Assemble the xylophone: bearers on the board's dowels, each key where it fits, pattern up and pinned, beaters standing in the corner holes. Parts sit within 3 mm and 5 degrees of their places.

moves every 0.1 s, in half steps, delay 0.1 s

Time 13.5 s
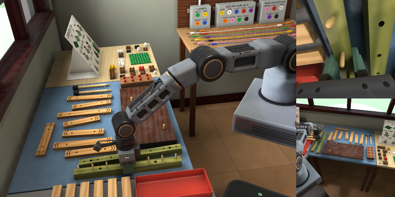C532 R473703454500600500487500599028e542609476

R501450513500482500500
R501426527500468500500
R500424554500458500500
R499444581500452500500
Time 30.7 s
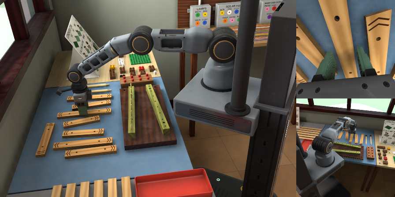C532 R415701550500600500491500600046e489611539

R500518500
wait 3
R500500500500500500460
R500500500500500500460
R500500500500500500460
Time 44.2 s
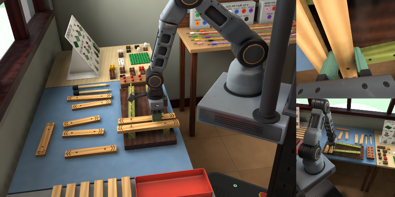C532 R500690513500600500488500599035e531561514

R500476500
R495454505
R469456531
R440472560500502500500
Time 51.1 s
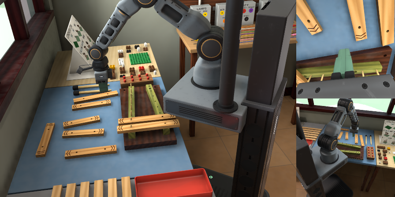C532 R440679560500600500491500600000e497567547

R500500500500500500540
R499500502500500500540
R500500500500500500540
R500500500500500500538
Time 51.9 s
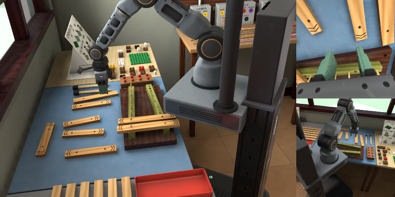C532 R440679560500600500491500600046e497567547

hold
R498500501501500498500
R488500507502496492500
R473504515502492486500
R461512523502488478500
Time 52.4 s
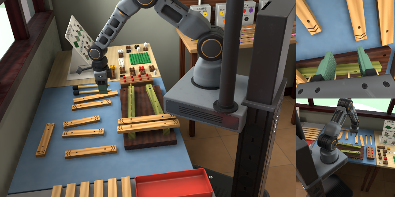C532 R439679561502600501490500599046e496568547

R455520527503488474500
R458532526505486472500
R465544522506486471500
R477554517508484471500
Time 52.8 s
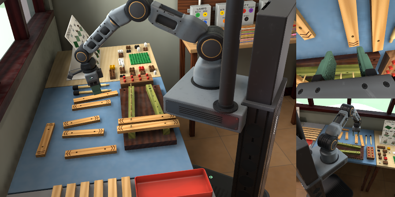C532 R431683566519598503481500598046e487583549

R485554510507486475500
R495546505507490481500
R499532504506492487500
R499516502
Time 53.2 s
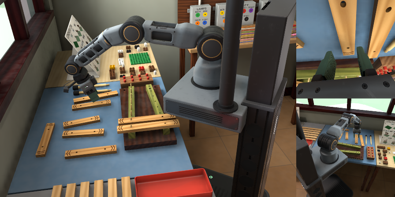C532 R427694568537592511472500596046e481605549

hold
R500500500500500500500
hold
hold
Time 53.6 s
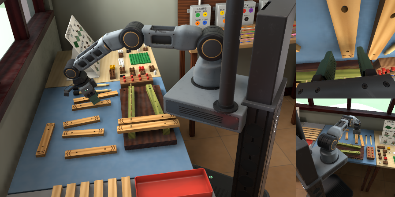C532 R427696568539591513470500595046e481608548

B502500500
B512500500
B528500500
B542500500
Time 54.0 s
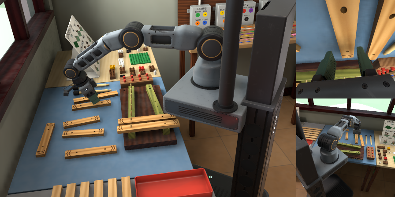C532 R427696568539591513470500595046e479608549

B549500499
B549500499
R500498500 B540500500
B525500500
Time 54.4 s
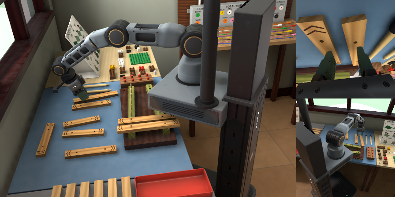C532 R410696579539591512470500595046e463608559

hold
hold
hold
hold
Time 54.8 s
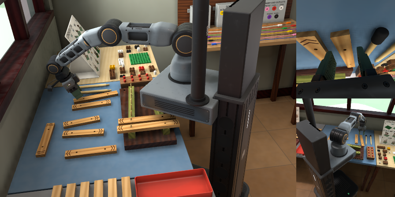C532 R404696582539591512470500595046e457608562

hold
hold
R502516499
R503532497
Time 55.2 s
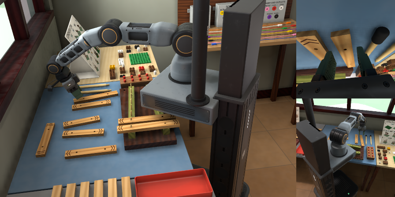C532 R404696582539591512470500595046e458608562

R503536497
R501528498
R498516499
hold
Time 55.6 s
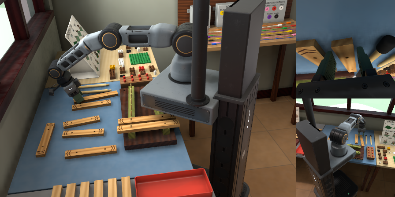C532 R405702581539591512470500595046e457613562

R500500500
hold
hold
R499500502500500500460
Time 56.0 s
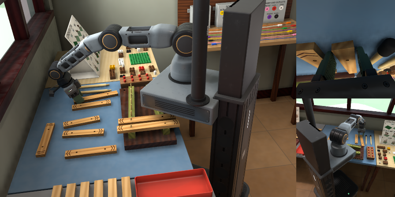C532 R405703581539591512470500595046e457614562

R500500500500500500460
R500500500500500500460
hold
R500500500500500500460
R500500500500500500464
R500496500499500502500
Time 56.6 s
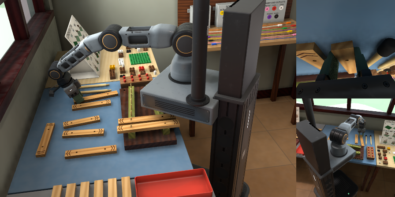C532 R405703581539591512470500595036e457614562

R500478500497500510500
R500458500493500517500
R500440500491500526500
R501434498489500534500
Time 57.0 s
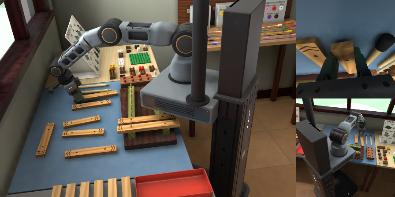C532 R405699581533594511470500595035e458605562

R499432498488500536500
R498434499488500536500
R498438499488500536500
R498440499488500538500
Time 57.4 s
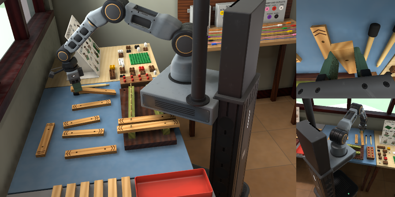C532 R404685581508600503470500595035e465582564

R498442499488500536500
R498446499486500536500
R496450499486500536500
R496452499488500538500
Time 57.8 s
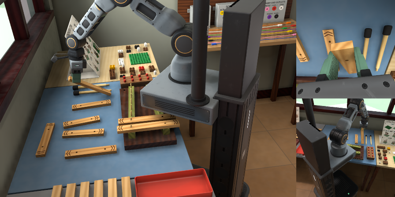C532 R404674581484599495470500595035e474568565

R496456499488500538500
R496460499488500536500
R496462499488500538500
R494466498488500536500
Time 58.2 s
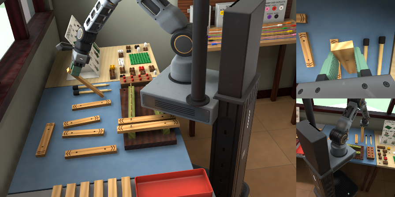C532 R403665581458590487470500595035e482560567

R495474496490500530500
R495482496491498525500
R497486495492498523500
R497486495492498523500
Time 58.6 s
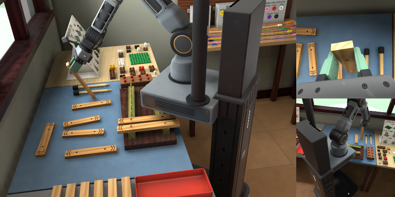C532 R402659580438576480470501595035e485557568

R497484497490500528500
R494484498489500534500
R494490500488500538500
R494496500490500539500
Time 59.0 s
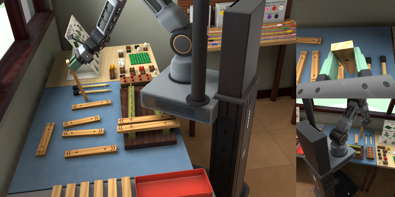C532 R402656579424560474469502595035e486558570

R496502501490502539500
R496506501488502536500
R498510501490500530500
R498510501494500523500
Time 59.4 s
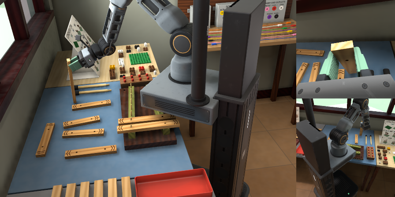C532 R400656579411535471470501595035e482564575

R498506499496500514500
hold
hold
hold
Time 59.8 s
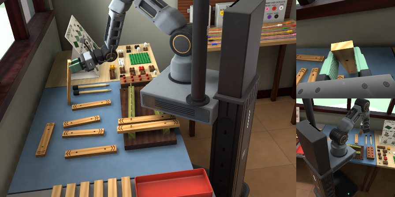C532 R400657579408524470470501595035e479568577

R500500500500500500508
R502500501
R512504503502500492500
R523510508505500483500
R534512511509500475508
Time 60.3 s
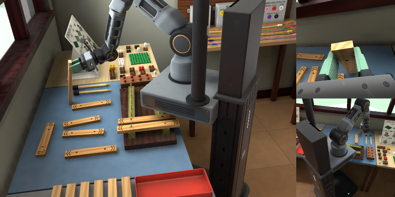C532 R401658579408526470470501595035e479568577

R542514513510500472500
R546518515511500468508
R550522516512500464500
R552524516512502462500
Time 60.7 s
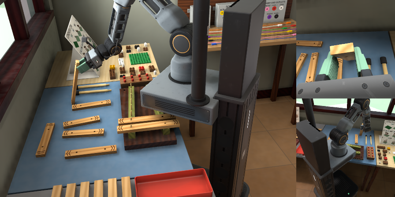C532 R410660582416547473469501595036e485562576

R551526518510500461500
R548528515510500461500
R546530515512500462500
R544532514512500462500
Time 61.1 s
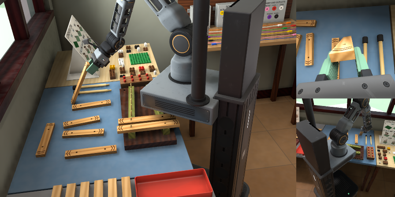C532 R421666586432570478470501595036e490557575

R544534514512500462500
R542536513512500462500
R539538510512500462500
R537540510510500461500
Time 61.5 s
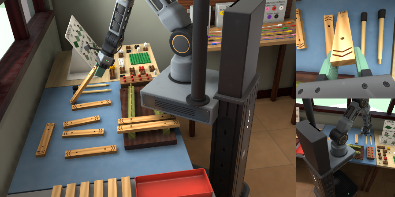C532 R429671589450585484470500595036e491555574

R535542509510500461500
R535544507510500461500
R534546505511498459500
R532548505511498459500
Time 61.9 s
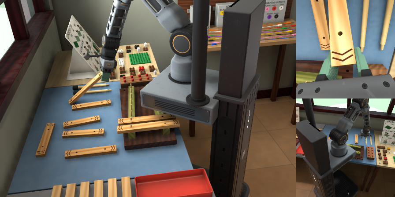C532 R437681591477597492470501595036e487558574

R529550508512500462500
R526566511510502472500
R526582511507502483500
R519582507502500492500
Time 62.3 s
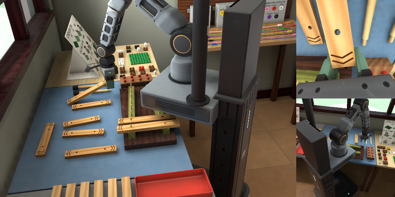C532 R443693592500600498470502595036e480566575

R512562503
R506534502
hold
R500500500
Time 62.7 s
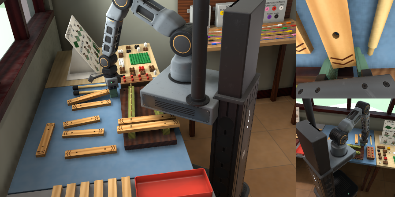C532 R445704593502600499470502595036e474576578

hold
R500500500500500500510
R500500500500500500504
hold
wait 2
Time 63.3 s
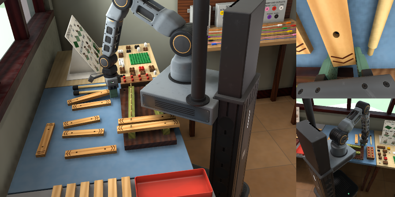C532 R445704593502600499470502595037e474576578

hold
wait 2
R500500500500500500506
hold
hold
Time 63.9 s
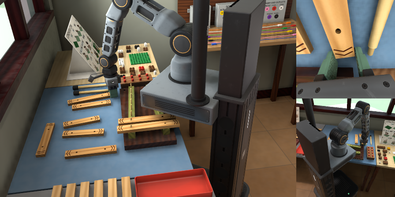C532 R445704593502600499470502595040e474576578

hold
R500490500
R500476500
R485468496
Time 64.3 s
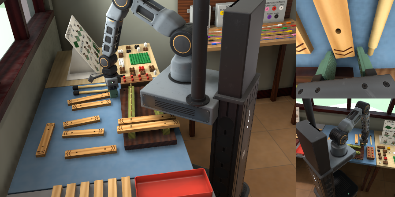C532 R445704593502600499470502595046e474575578

R456472486
R432480477501500502500
R420490474
R418494474
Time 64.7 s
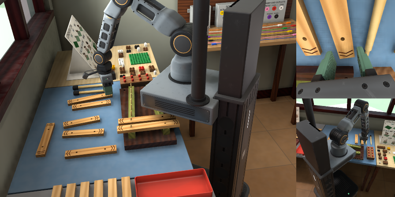C532 R437698590501600499470501595046e474573574

R420496474
R430498477
R446500483501500502500
R467500491
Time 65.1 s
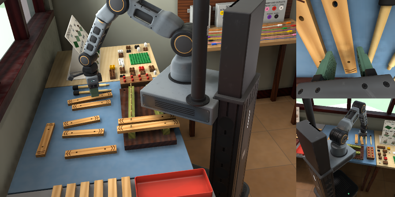C532 R421697585501600500470501595046e468579569

R486500496
hold
hold
R500516500
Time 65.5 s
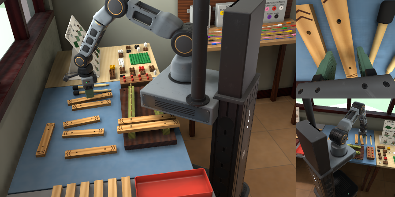C532 R417697584500600500470500595046e467581568

R498532501
R500536500
R500528500
R500516500
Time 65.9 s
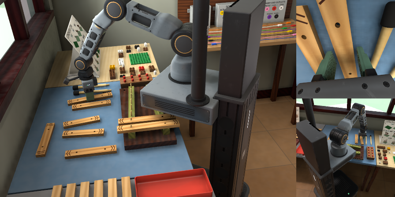C532 R416702584500600500470500595046e465584569

hold
hold
hold
R502500501498500499460
R500500500498500499460
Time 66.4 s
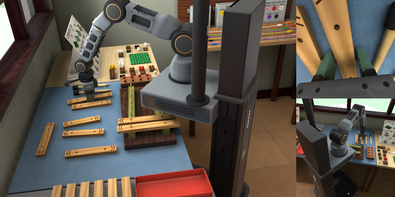C532 R416704584500600500470500595046e465586569

R500500500500500500460
hold
R500500500500500500462
hold
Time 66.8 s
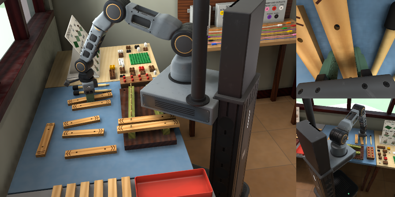C532 R416705584500600500470500595036e465586569

R500496500
R500488500
R501468496500502500500
R506440491500506500500
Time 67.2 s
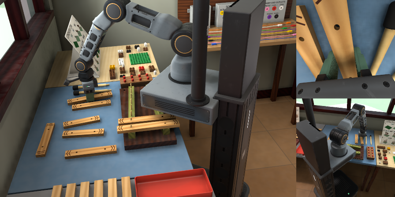C532 R416704584500600499470501595035e465585569

R517422476500510500500
R530422456500510500500
R541436439500512500500
R549454426501512498500
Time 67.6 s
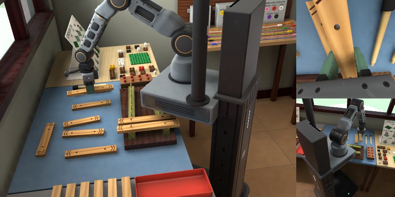C532 R421688578499600500476500597035e471573565

R553470421501512498500
R554482417498512499500
R551488427498510499500
R540494443500508500500
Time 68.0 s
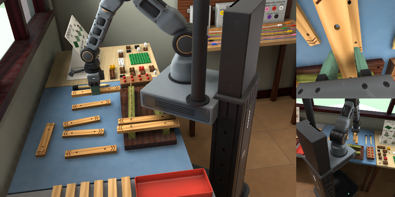C532 R432682561500600500485500599035e477561556

R524498465
R511500484498502499500
hold
R500500500
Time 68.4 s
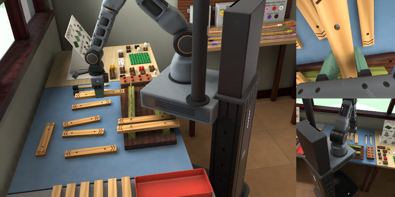C532 R436681555500600500488500599035e480558551

hold
B497500500
B488500500
B474500500
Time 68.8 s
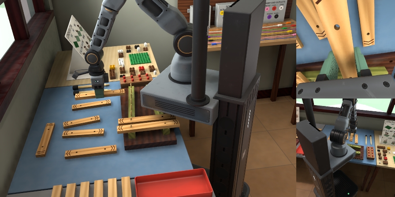C532 R436682554500600499488501599035e480558551

B461500500
B450500500
B442500500
B437500500
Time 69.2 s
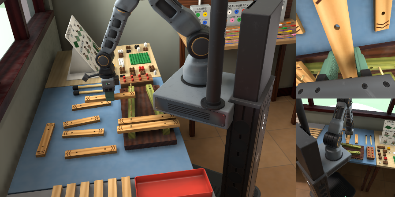C532 R451682546500600499488501599035e493558544

B435500500
B437500500
B442500499
B449500499
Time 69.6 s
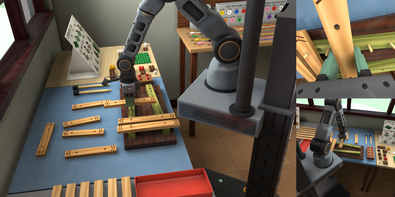C532 R475681532500600499488501599035e515558531

B459500499
B472500500
B486500500
hold
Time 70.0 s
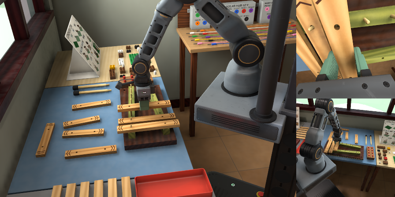C532 R488681525500600500488500599035e531558522

hold
hold
hold
R504504499
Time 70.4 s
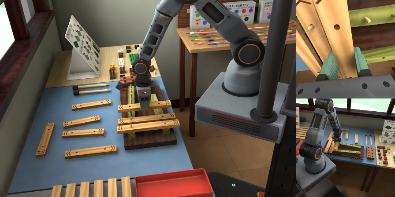C532 R488681525500600499488501599035e532558521

R506508500
R505506497502500501500
R502504499
R500508500
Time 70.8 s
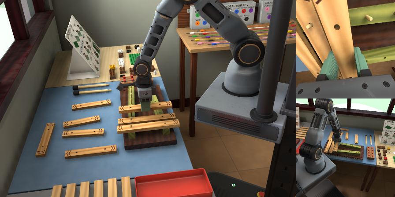C532 R489683524500600500488500599035e531559521

R499514502
R500520500
R500526500
R500526500
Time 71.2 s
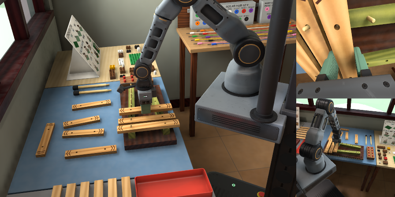C532 R489685524500600500488500599035e529560521

R500524500
R500514500
hold
hold
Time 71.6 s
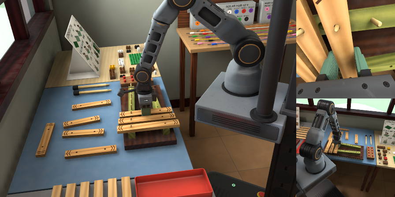C532 R489690524500600500488500599035e527564521

R500500500500500500510
R500500500500500500504
R500488500
R500464500
R484452483500514500500
R452462456500540500500
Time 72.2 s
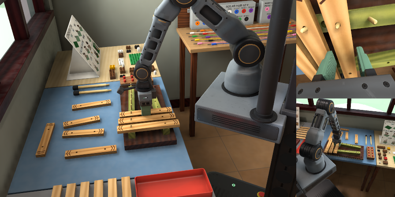C532 R488685524500600500489500599045e529561521

R424480436500562500500
R414490427500568500500
R416494427500568500500
R415496425500570500500
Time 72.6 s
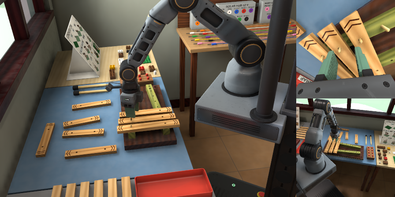C532 R476681513500600501525499597039e527563515

R414500427500570500500
R414500427499570502500
R416502427498568501500
R416508427498568501500
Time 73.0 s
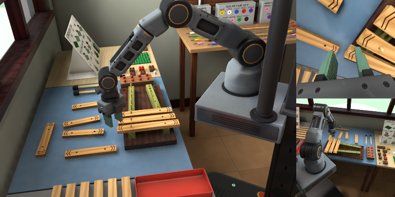C532 R455681496500600501573499569039e520574507

R423530433500568500500
R436558445500568500500
R456574463499562502500
R478570482499550502500
